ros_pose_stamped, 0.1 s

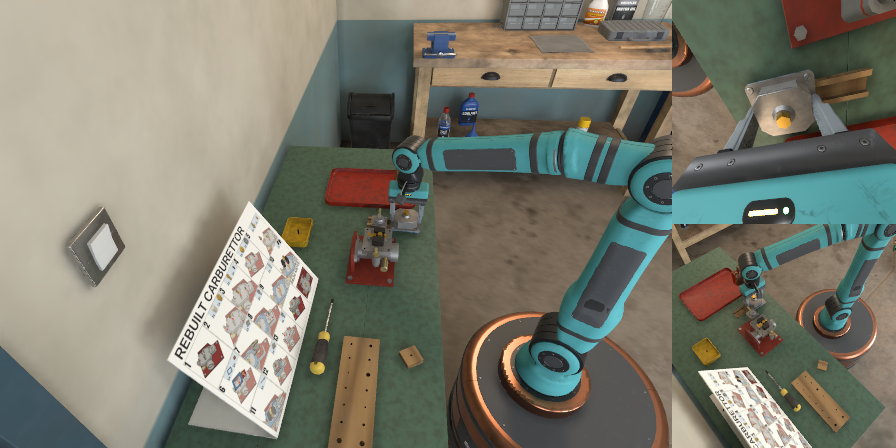R 565 -102 36, 0 0 -100, 97 24 0, 70. Camera 338 846 871, 33 -67 -66, -91 -41 -4
pose: {position: {x: 0.5647, y: -0.1022, z: 0.0356}, orientation: {x: 0.617, y: 0.787, z: -0.001, w: 0.000}}
gripper: {position: 0.0698}

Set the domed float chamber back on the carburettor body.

pose: {position: {x: 0.5648, y: -0.1028, z: 0.0473}, orientation: {x: 0.617, y: 0.787, z: 0.000, w: 0.001}}
gripper: {position: 0.0657}
